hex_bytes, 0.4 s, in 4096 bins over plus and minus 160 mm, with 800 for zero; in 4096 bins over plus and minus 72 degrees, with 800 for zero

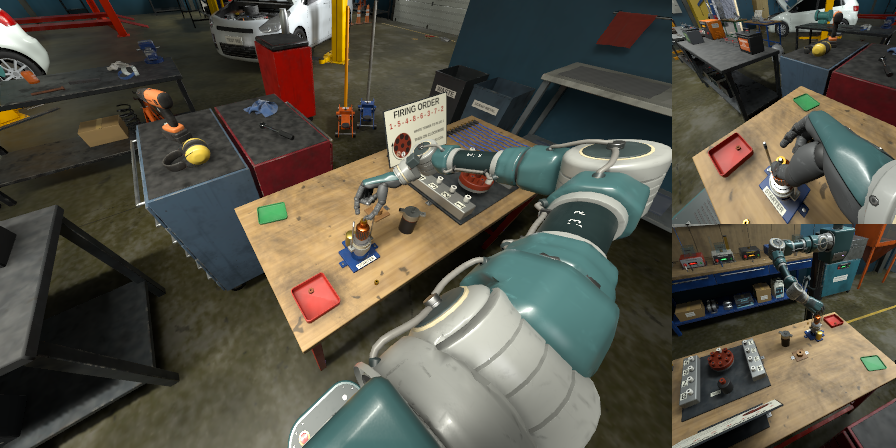R 83 485 445, -31 79 -54, -86 1 51, 13, tips 15 27 125, 15 67 126, 6 43 73, -10 41 65, -22 39 58. Base. Head -38 50. Camera 1550, 0 77 64, 100 0 0

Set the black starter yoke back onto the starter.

79D75864963B7F8A33DC98008008008008008008008008008007F27FA80D8007FD800800800800800
